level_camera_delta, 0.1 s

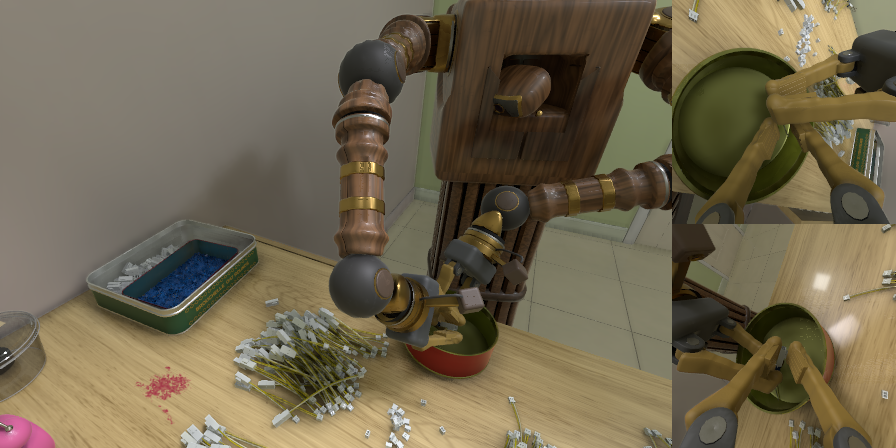R 167 391 365, 68 66 32, -31 65 -70, 8. L 153 401 396, -56 68 -46, -64 -72 -28, 14. Camera 1204, -1 50 87, 100 1 0

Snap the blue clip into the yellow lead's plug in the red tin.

R500500500500500500492 L500500501500500500486
